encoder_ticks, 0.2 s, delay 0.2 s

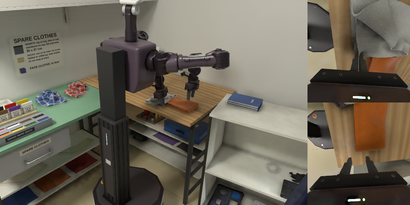R joints 106 59 -116 122 -67 -1 61, 414 -210 933, 9 11 -99, 100 1 9, 42. L joints 97 3 -125 111 -57 -20 105, 363 -9 835, 24 -3 -97, 97 1 24, 3. Torso joints 751. Base. Camera -988 -1050 1661, 69 58 -43, 65 -76 2
3249,2715,731,3436,1280,2032,2737,42,3152,2078,629,3315,1397,1825,3248,3,751,0,0,2048

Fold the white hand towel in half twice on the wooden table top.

3249,2715,731,3436,1280,2032,2737,42,3154,2079,631,3319,1395,1826,3250,18,751,0,0,2048
